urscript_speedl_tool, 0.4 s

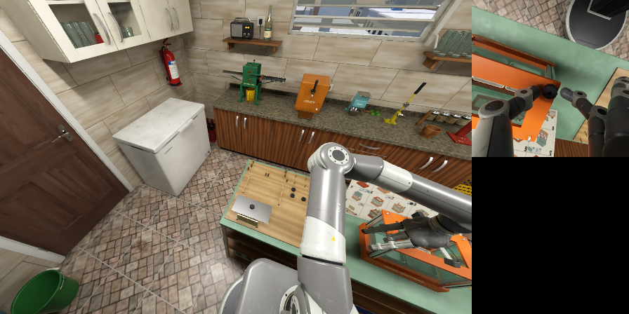R 654 696 191, -2 100 0, -99 -2 13, 35, tips 0 -30 176, 30 114 166, 0 28 178, -30 117 164. Base. Camera 934, 0 72 70, 100 0 0

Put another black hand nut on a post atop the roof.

speedl(in_tool([-0.046, 0.050, -0.082, 0.00, 0.03, -0.49]), a=5)
rq_move(196)
set_thumb([0.000, 0.000, 0.000])
set_index([0.000, 0.010, -0.009])
set_middle([0.000, 0.000, 0.000])
set_ring([0.000, 0.007, -0.007])
set_base([0.000, 0.000, 0.000])
